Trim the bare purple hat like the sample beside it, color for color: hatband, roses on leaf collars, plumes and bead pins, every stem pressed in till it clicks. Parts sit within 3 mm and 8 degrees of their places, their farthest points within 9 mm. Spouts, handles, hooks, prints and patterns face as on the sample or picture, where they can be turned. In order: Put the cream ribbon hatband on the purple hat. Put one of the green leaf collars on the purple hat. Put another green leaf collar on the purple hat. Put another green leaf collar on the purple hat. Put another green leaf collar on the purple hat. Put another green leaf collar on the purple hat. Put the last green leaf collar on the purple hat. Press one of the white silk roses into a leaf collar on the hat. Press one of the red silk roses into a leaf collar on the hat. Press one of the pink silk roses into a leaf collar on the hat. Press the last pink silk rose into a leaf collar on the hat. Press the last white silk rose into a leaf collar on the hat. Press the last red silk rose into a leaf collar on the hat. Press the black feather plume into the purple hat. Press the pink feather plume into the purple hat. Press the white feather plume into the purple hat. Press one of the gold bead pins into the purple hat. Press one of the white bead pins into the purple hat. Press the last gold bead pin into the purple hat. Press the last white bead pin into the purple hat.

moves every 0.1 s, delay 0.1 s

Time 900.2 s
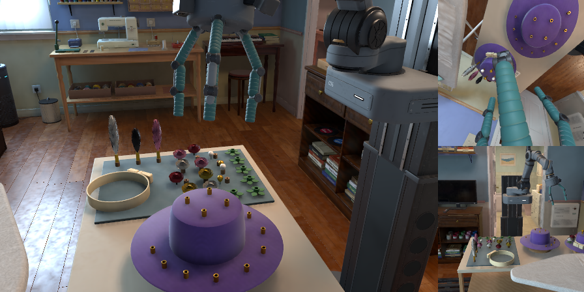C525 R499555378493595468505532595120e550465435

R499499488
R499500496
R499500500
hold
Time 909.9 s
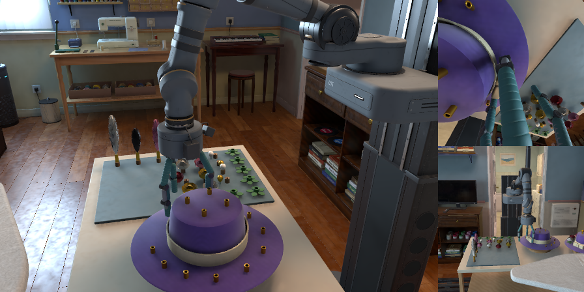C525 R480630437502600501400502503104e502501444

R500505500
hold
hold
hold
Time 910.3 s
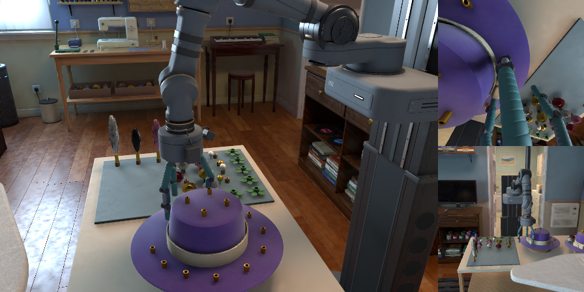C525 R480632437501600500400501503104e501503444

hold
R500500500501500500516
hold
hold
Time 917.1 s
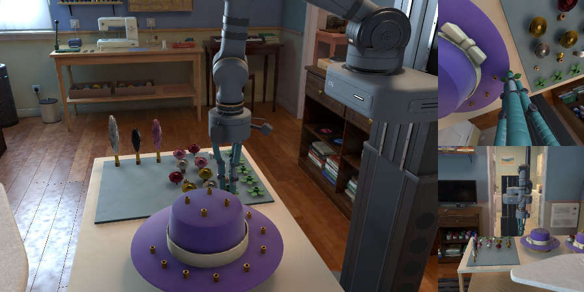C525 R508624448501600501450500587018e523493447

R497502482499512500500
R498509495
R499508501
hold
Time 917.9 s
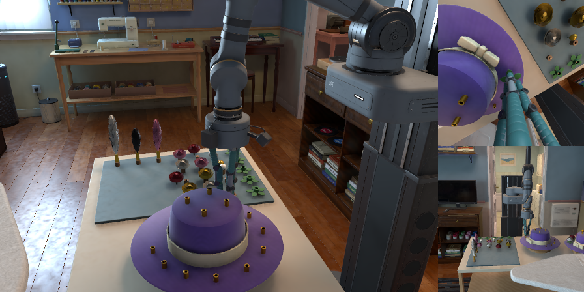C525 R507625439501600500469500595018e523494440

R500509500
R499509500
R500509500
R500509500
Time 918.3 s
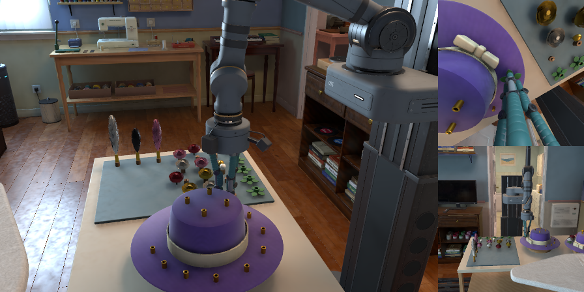C525 R507629439501600500468500595018e522497440

R500508500
R500507500
R500504500
R500503500
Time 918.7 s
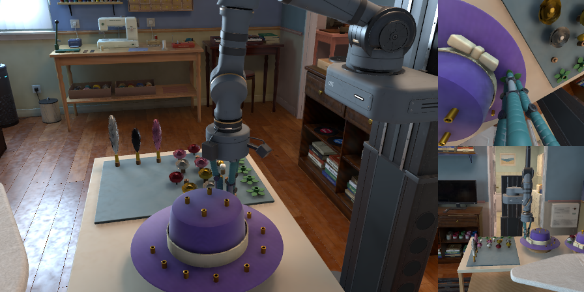C525 R507632439501600500468500595018e520500440

hold
hold
R500502500
R500500500500500500511
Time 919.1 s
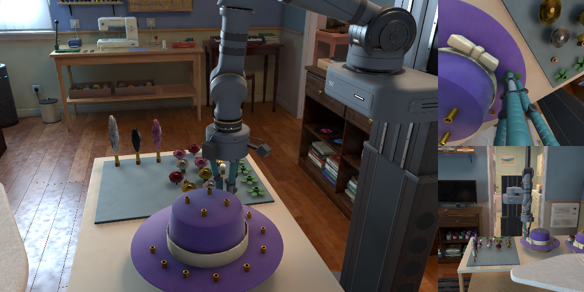C525 R507632439501600500468500595018e520500440

hold
hold
hold
hold
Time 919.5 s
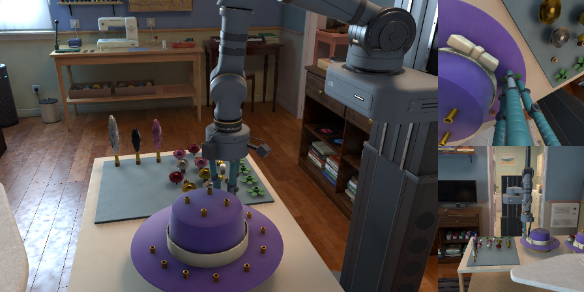C525 R507632439501600500468500595029e520500440

hold
R500494500
R500489503
R501490518
R503494535
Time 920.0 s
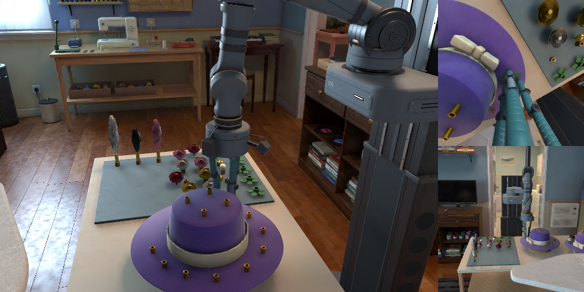C525 R507629440500600500468500595029e521498441

R502497550
R503499559
R504500562
R505500562
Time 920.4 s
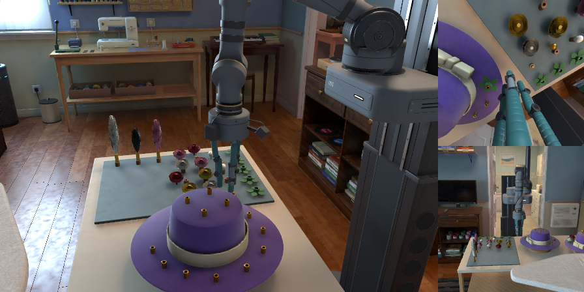C525 R508628459500600500468500595029e519495458

R505500562
R504500562
R503500563
R503500563
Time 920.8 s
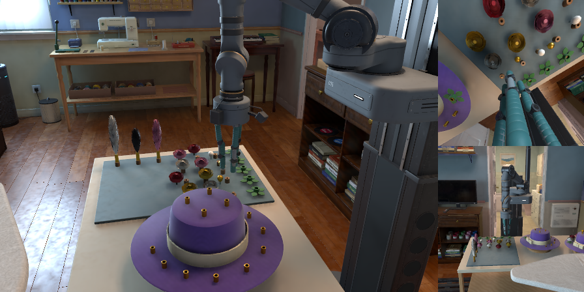C525 R510628486500600499467501595029e516495484

R503500562e523505534
R503500562e528509528
R503498559
R505500561
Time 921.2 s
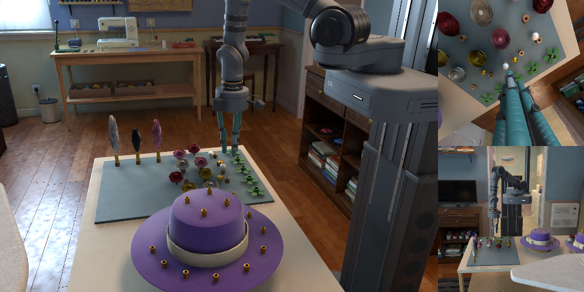C525 R511628514500600498468502595029e522497503

R503503556
R502503546
R503503537
R502505529
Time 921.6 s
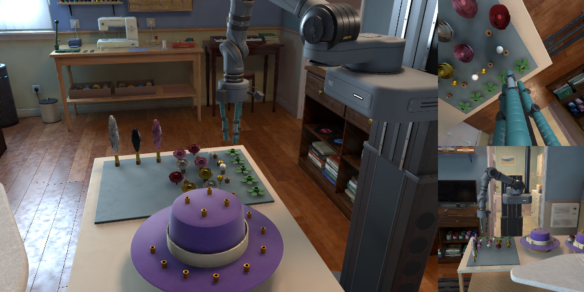C525 R513629538501600498468502595029e526500520

R501510517
R500512506
R500508500
hold
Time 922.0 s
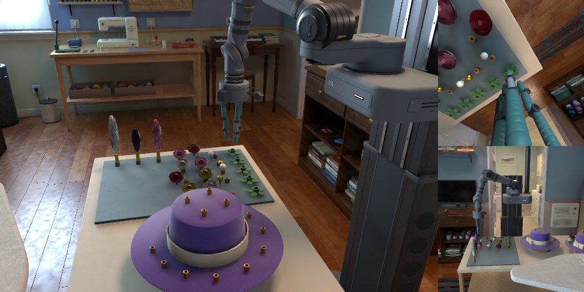C525 R513633546500600499468501595029e526504526

hold
hold
R500504500
R500509500
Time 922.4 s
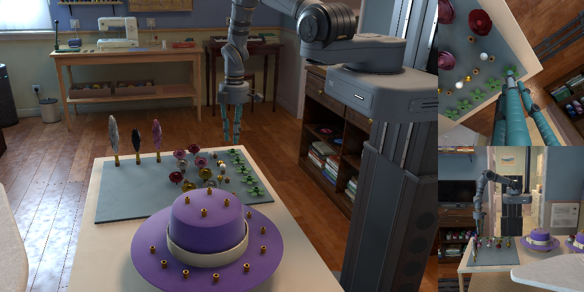C525 R513633546500600499468501595029e526505526

R500515500
R500520500501501500500
R500517500
R500511500500500500500
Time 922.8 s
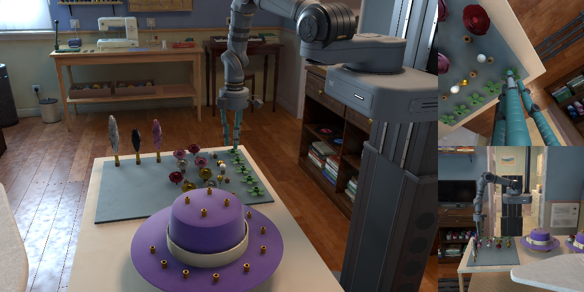C525 R513640546500600500468501595029e525510528

R500506500
R500503500
hold
hold
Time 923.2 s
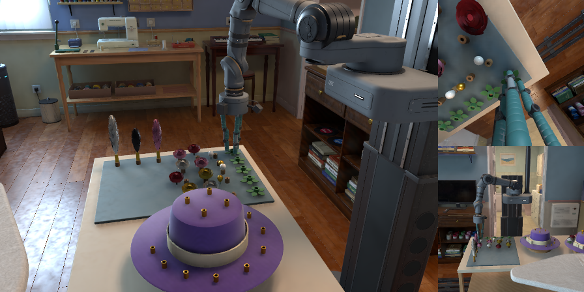C525 R513643546500600499468501595029e524513529

R500500500500500500482
hold
hold
hold
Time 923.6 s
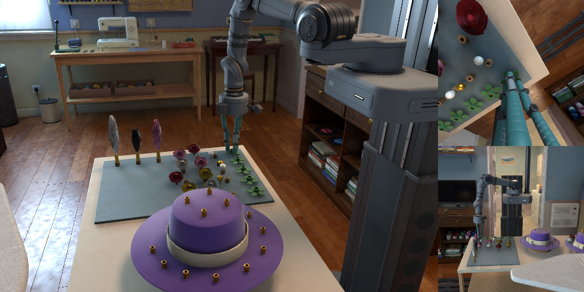C525 R513643546500600500468501595019e524513529

hold
hold
hold
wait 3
R500495500
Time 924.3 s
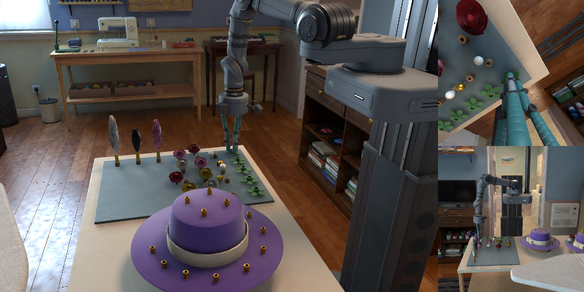C525 R513643546500600500468501595018e524513529

R500489497
R501486485500498500500
R502485471500496500500
R502487455500494499500
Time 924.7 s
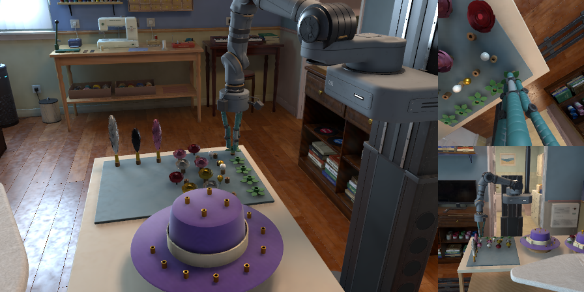C525 R514638541500600500466500594018e524509526

R502489444500492499500
R502490440500492500500
R503491440499492500500
R504491440499492499500
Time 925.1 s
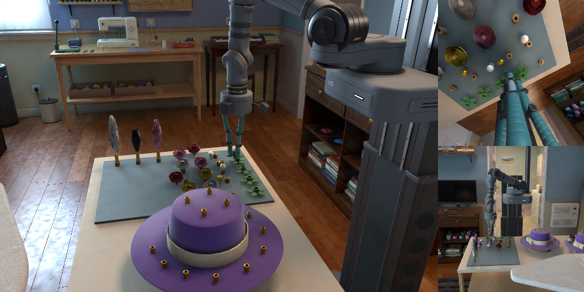C525 R515633517500600500456500590018e523502510

R503491440499492499500
R503491439500492499500
R504492439500492499500
R504491440500492500500
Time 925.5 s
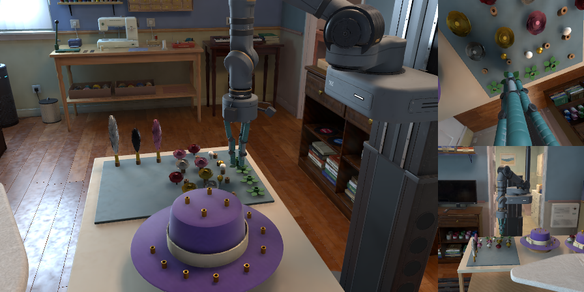C525 R516629491500600500445500584018e522496490

R502491440500492500500
R502490439499491500500
R503491439499492500500
R502491441499492500500
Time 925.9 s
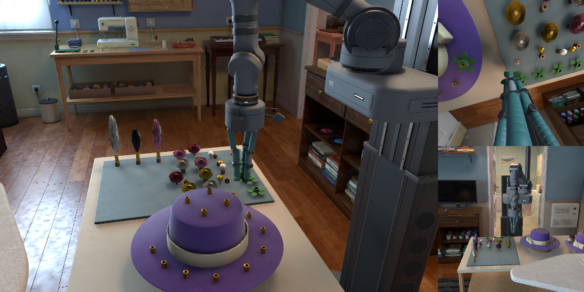C525 R518625464500600501435500576018e522492466

R503491441499492499500e535496445
R501492447500493499500
R503493455500494501500
R502499461499494501500
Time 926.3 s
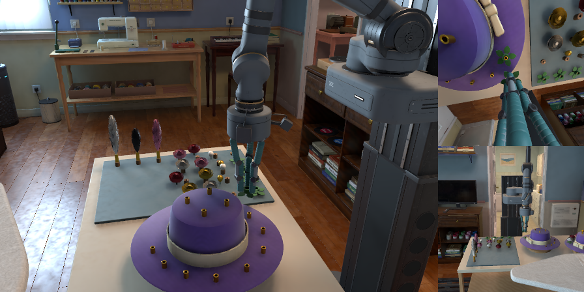C525 R519621440501600501427500568018e533490443

R500503469499495500500
R501507482
R502510494
R500507500
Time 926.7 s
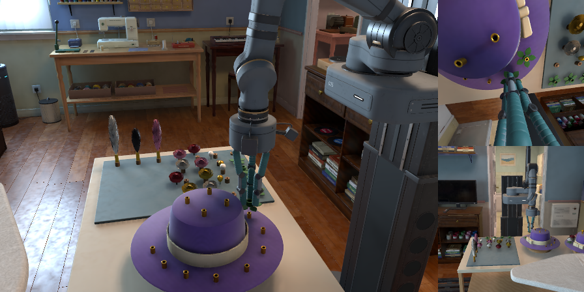C525 R520623430501600501423500564018e536491432

R499503501
hold
hold
R500501500500497500500
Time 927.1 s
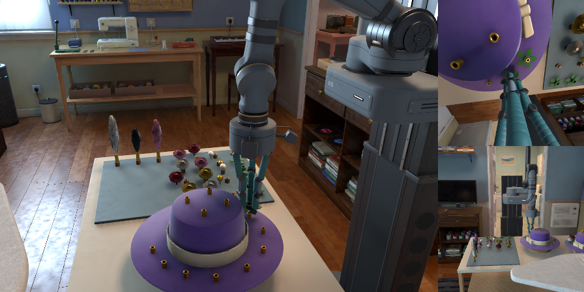C525 R520625430501600500423500564018e534493432

R500503500500495500500
R500506500500495500500
R500507499500497500500
R500508499
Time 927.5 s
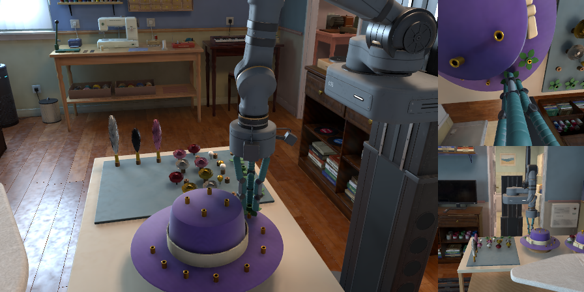C525 R520627430501600500419500559018e533494432

R500508500500499500500
R500508500
R500508500
R500507500
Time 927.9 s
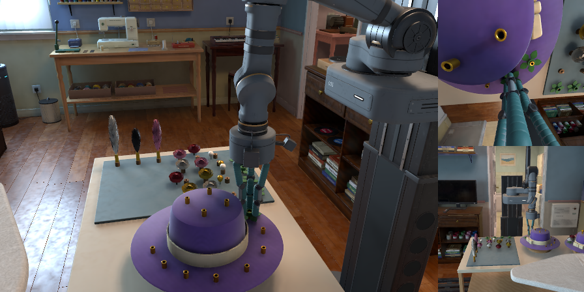C525 R520630430501600500419501558018e532497432

R500506500
R500504500
hold
hold
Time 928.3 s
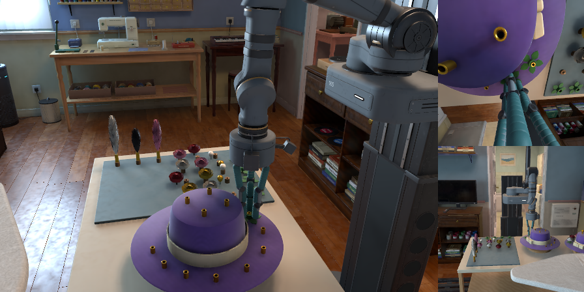C525 R520631430501600500419501558018e531499432

R500502500
R500500500500500500511
hold
hold
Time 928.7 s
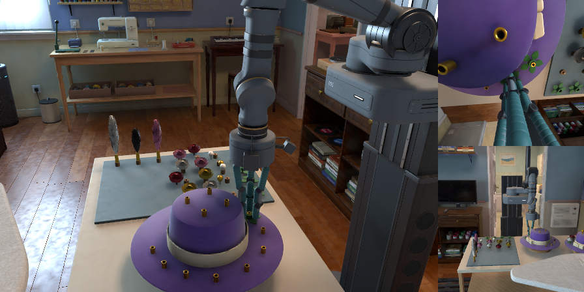C525 R520632430501600500419501558023e531499432

hold
hold
hold
R500494500e510496501
R500489503
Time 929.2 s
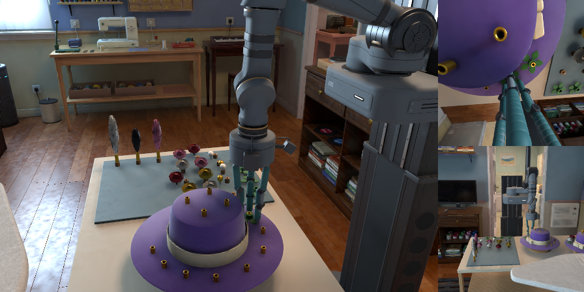C525 R520632430501600500419501558029e531499432

R500490516
R499494531500501500500
R498497545
R498499554
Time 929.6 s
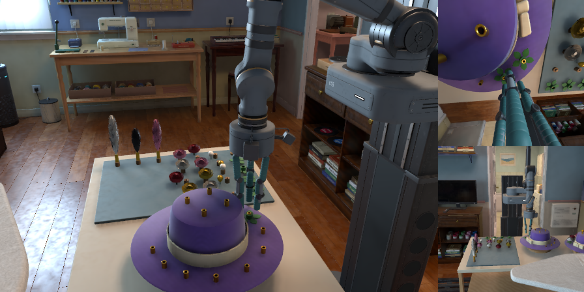C525 R520628436501600500419500559029e532496438

R499500558500501500500
R499500559
R498500560
R498500559
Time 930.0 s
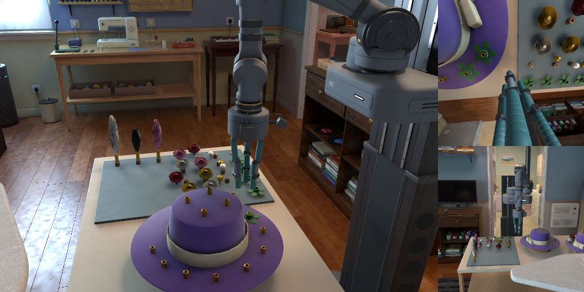C525 R519627461500600500420500560029e526494460

R498500559501501500500
R498500559
R498500559501501499500
R497501559
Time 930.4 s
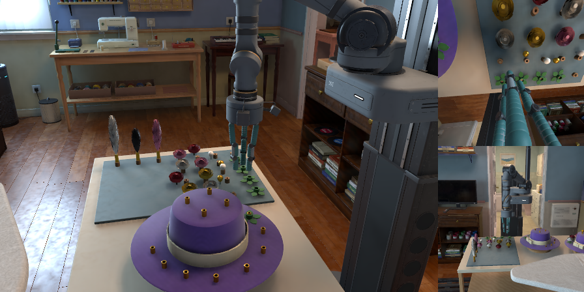C525 R519628487500600499420501560029e525495483

R497501559500501500500
R498501556
R499501550501501500500
R499502541
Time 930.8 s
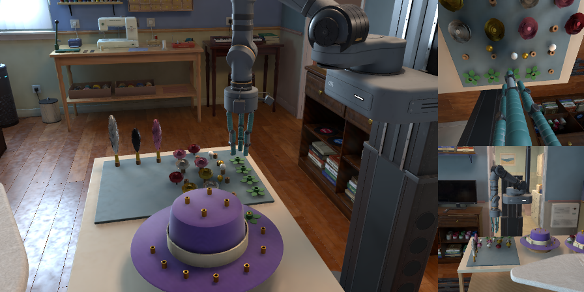C525 R517628512501600499421501561029e522495507

R499504532
R499507527500501500500
R499509517
R499510506
